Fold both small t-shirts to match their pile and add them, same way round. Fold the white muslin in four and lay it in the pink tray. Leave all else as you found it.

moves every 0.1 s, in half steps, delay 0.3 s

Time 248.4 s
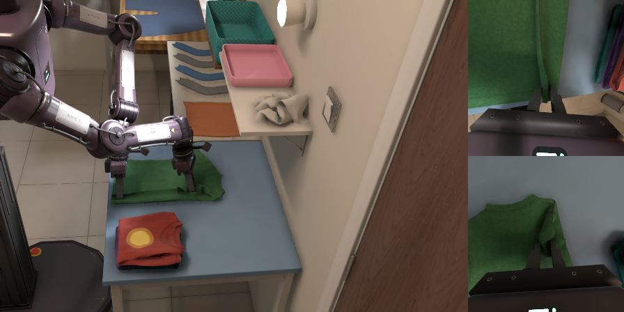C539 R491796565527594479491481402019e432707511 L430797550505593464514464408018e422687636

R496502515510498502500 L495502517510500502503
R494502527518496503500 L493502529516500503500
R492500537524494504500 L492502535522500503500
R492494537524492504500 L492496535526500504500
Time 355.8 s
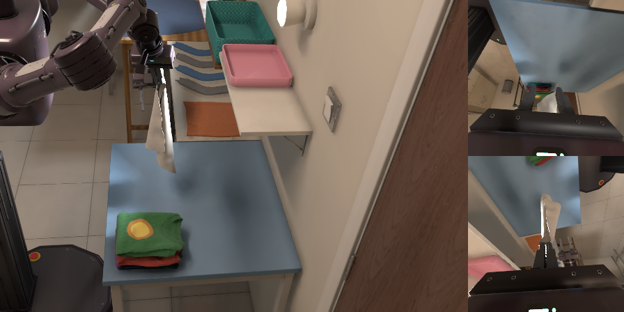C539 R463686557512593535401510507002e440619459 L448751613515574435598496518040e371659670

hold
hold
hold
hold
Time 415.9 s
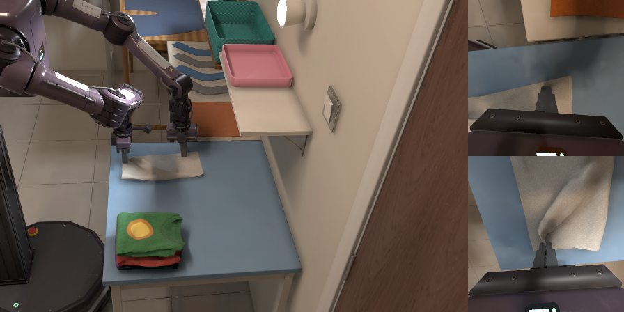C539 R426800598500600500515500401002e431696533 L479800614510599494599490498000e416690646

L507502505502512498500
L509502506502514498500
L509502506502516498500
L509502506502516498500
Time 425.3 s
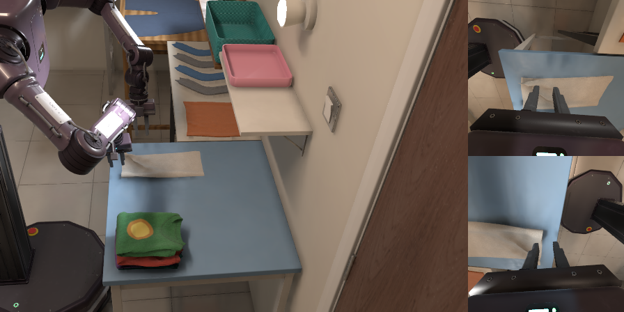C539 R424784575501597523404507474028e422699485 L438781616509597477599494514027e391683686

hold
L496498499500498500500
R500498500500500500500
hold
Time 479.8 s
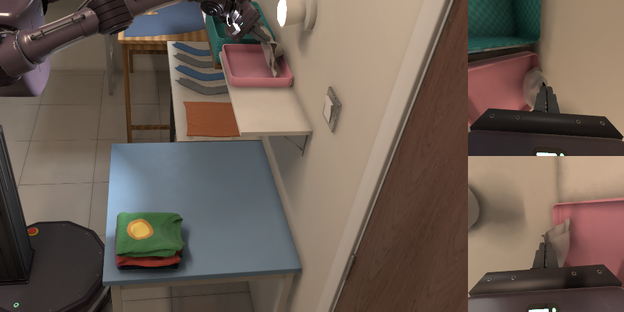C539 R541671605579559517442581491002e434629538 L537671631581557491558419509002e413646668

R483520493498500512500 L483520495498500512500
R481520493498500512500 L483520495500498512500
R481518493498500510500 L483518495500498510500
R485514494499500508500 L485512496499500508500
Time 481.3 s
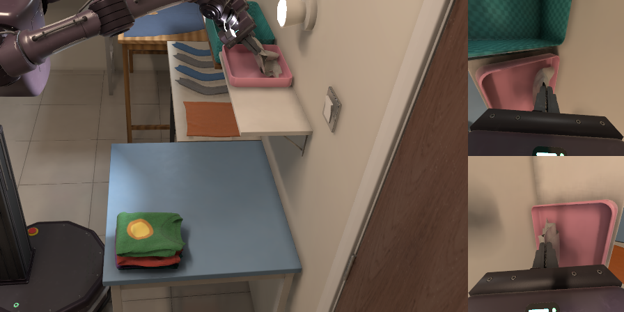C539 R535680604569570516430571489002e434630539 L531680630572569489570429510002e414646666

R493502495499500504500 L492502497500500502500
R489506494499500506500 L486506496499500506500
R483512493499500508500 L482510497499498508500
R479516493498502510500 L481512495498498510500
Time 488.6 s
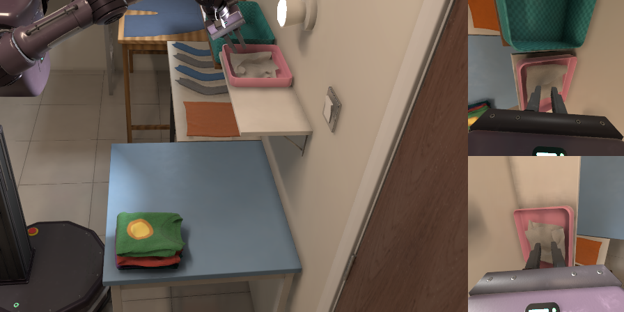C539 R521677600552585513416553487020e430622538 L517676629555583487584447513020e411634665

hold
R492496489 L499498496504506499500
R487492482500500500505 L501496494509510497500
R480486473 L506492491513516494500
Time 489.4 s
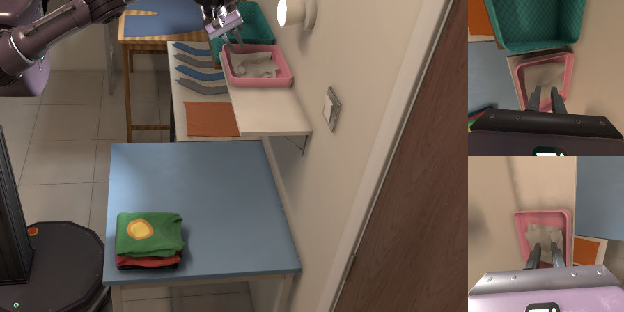C539 R518675596552585513416553487020e430619531 L518676628557581488582443498020e411633664

R477488468500500500503 L512496490520522489500
R476488470 L510496489520522491500
R474490470500500502504 L510496487520524491500
R475492468 L512496486520524491500
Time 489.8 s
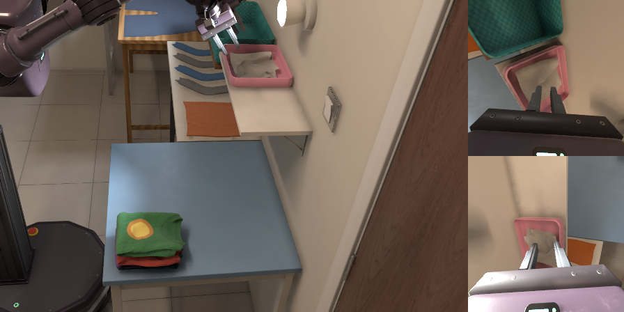C539 R513672588552584513416553487035e429615521 L521675626561579490575439475017e412632662

R475494468500500500503 L513496484518524489497
R476494470 L513496484518522489500
R478492472500500500504 L512498486520522491500
R478494472e491494478 L512498486520524491500
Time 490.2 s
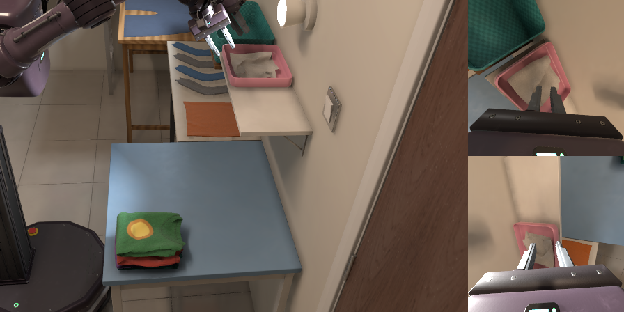C539 R508671582552585513416553487042e428613512 L525674623564576490564439453017e412631661

R478496470500500500504 L513498484520524491500
R476496472 L513498484520522491500
R478498472 L513498484518522489497
R480500475498502500500 L513500484518524489500
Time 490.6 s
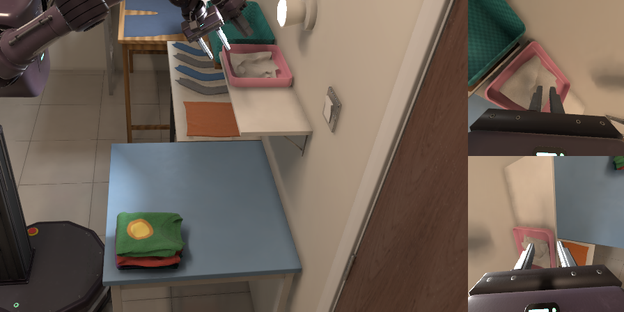C539 R504669576552584513416553487050e425612505 L529674620567573489550444434014e413630658

R479500476498502500505 L515500484520524491500
R479500478498502498500 L515500482520524491500
R481502477498502498503 L515502480520522491500e508498475
R481504479 L514504476518522491500
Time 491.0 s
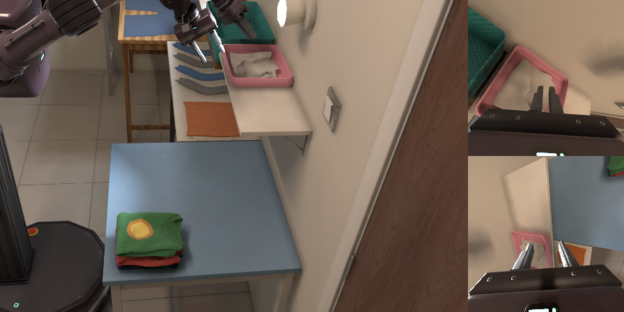C539 R499670570552584512416554487055e423612499 L532674616571570487533452419011e414630656

R483504479498500498503 L516504476518524489497
R483506479 L516508476520524489500
R483508481498502498503 L516508478520522491500
R483508479 L516508476518524491500
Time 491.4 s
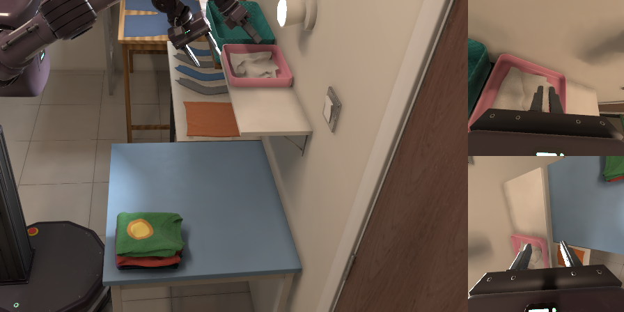C539 R496670566554584511417555487061e422612494 L537675611573566484514463408011e416630652

R481508479498500498503 L518512477518524491497
R479510478498500498500 L518514477520522489500
R479512476498502498503 L518514477520522489500
R480512475 L518514478518524491500
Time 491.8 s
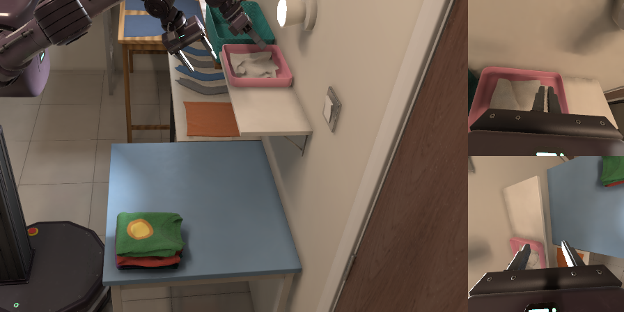C539 R493672561555583510418556487067e420613489 L541678606574564480495476403001e418631647

R478514474498500498500 L519518481518522491500
R474518472e490508476 L521530483511512494500
R472522471e488510474 L521542485
R477520476 L516540488
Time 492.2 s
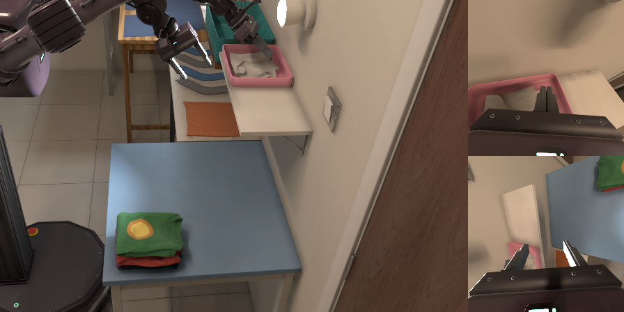C539 R489676555557582509419557487070e418615483 L546681601575562477477492403001e421635641

R485516481 L509532493
R489508492 L502516500
L495504503
hold
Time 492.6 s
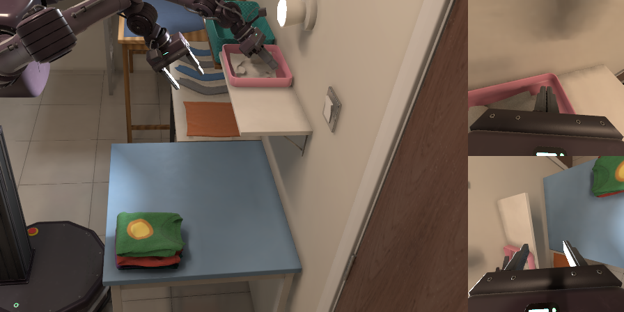C539 R485680549557582509419558487070e415617477 L551690598575562476475493403001e424643633

L493498503
hold
hold
hold
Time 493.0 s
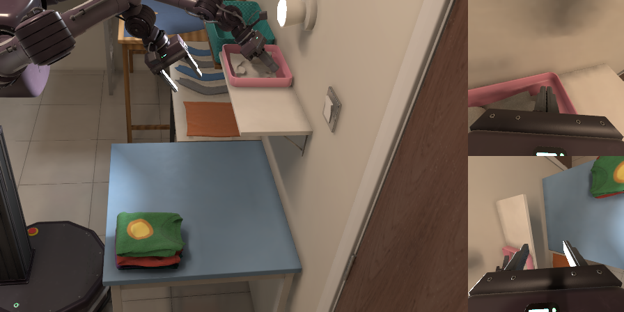C539 R484681549557582509419557487070e415617476 L551691598575561476475493403001e424643633

hold
R497498504 L493498505
R499498508 L493498509
L493498509
hold
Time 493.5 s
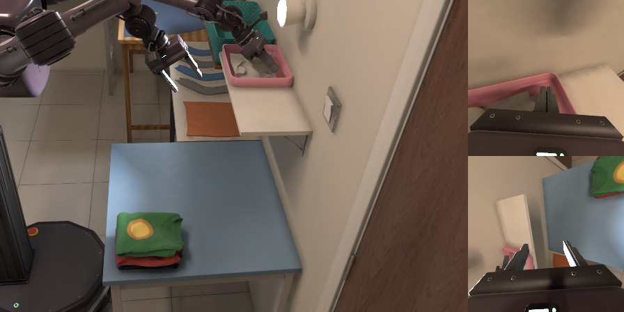C539 R484681549557582509419557487070e415617476 L552691598575561476475493403001e424644633

hold
hold
L494500501
L494502501
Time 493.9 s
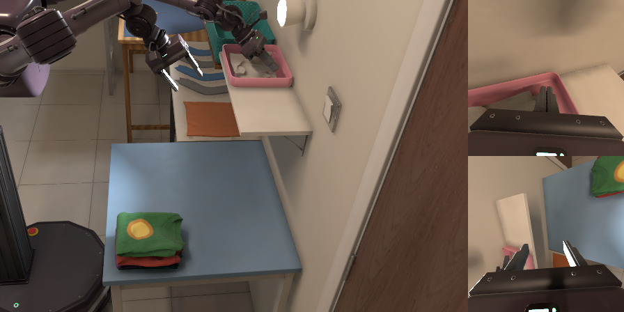C539 R485681550557582509419557487070e415617477 L551691599575561476475493403001e424643633

L493506503
L493508503
L494510501
L494510501
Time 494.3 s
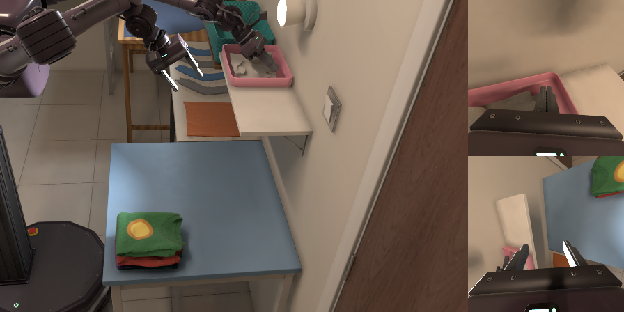C539 R484681550557582509419557487070e415617477 L551691598575561476475493403001e424644633

L494510501
L495510503
L496508501
L494508501
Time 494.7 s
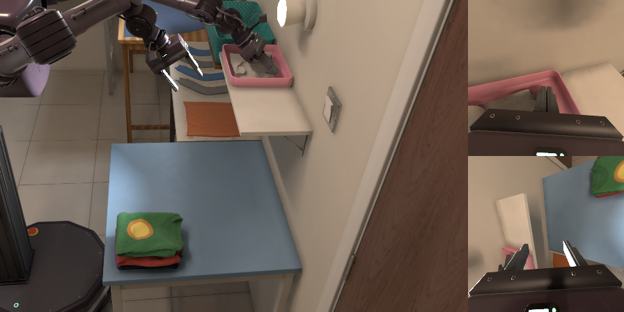C539 R485681550557582509419557487070e415617477 L552694598575561476475493403001e424645633

L494506501
L493504503
hold
hold
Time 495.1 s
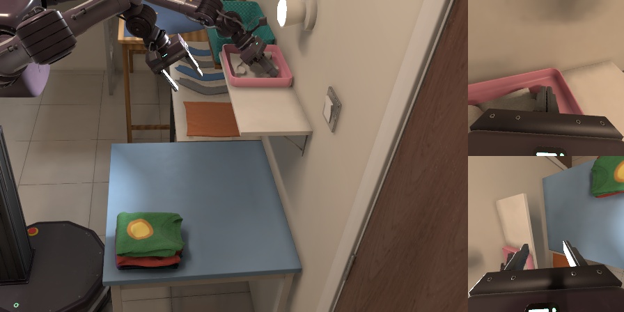C539 R485681550557582509419557487070e415617477 L552696598575561476475493403001e424646633

hold
L493502503
L493504503
L493504503
hold
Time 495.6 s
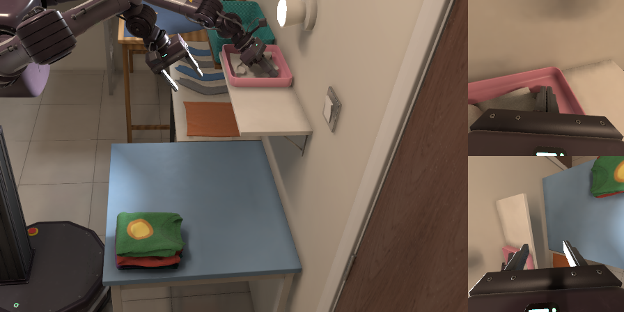C539 R485681550557582509419557487070e415617477 L552697598575561476475493403001e424647633

hold
L493500503
L493500505
L494500509
L494500511
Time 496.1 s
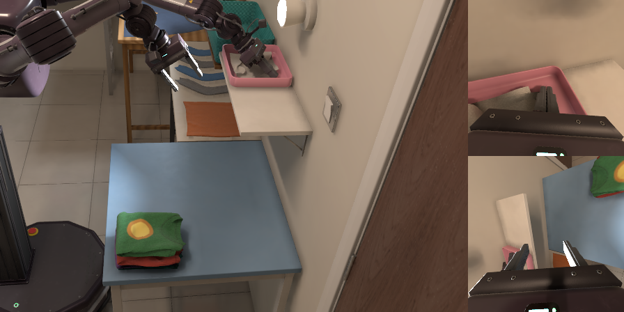C539 R484681550557582509419557487070e415617477 L552697598576561476475493403001e424647633

L494500511
L494500511
L494500511
L494500511
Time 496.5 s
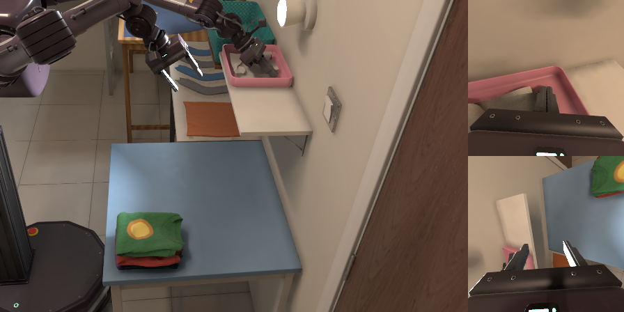C539 R484681550557582509419557487070e415617477 L552697599575561476475493403001e424647634

L494500511
L494500511
L494500511
L494502511
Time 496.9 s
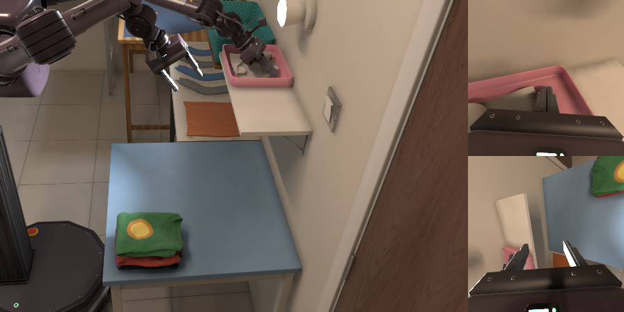C539 R484681550557582509419557487070e415617477 L552697601575561476475493403001e424647635

L494502511
hold
hold
hold
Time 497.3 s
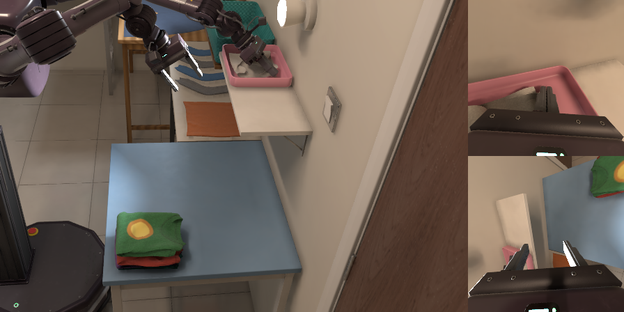C539 R484681550557582509419557487070e415617477 L552697603576561476475493403001e424647636

L493492503
L493480503
L491464503
L490454500500500500508
L484454501
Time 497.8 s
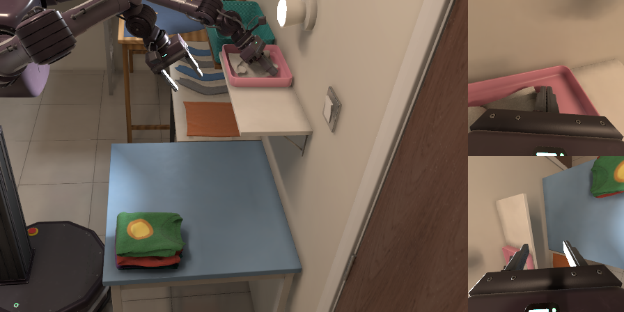C539 R485681550557582509419557487070e415617477 L552697603575561476475493403001e424646636

L479462507500500500515
L471466516
L462468520500500500509
L458470524
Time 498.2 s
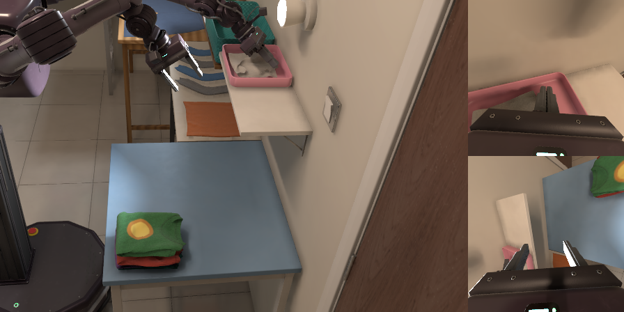C539 R484681550557582509419557487070e415617477 L550688603575561476475493403014e422640639

L456470523500500500513
L457470517502498502500
L460472512505496507514e485468506
L460472510507494509500
